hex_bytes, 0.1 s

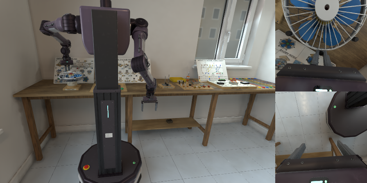R 118 542 1139, 0 100 0, -99 0 -15, 110. L -701 292 1443, -1 100 0, -78 0 -62, 14. Base. Camera 1184, 1 31 95, 100 -3 0

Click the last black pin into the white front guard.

800800800800800800000800800800800800800BD5800800800
